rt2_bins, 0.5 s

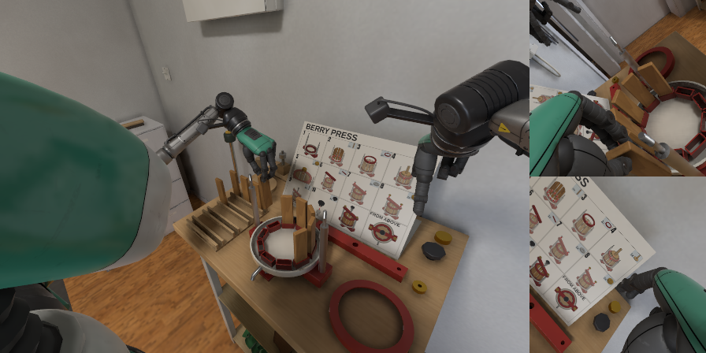R 559 -262 293, 0 0 -100, 100 -1 0, 96, tips 15 -12 123, 23 106 124, 6 106 125, -10 40 66, -21 39 60. L 603 101 211, -2 -13 -99, 21 97 -13, 5, tips 14 -35 124, 24 -55 125, 7 -57 124, -10 -43 56, -22 -42 51. Base. Camera 119 -205 580, 71 44 -54, 47 -88 -10

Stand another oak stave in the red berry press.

0 128 128 128 128 128 128 0 128 128 128 128 128 128 128 128 128 128 128 128 128 128 128 108 105 112 127 128 63 255 128 128 128 128 128 128 128 128 128 128 128 128 128 128 128 128 128 128
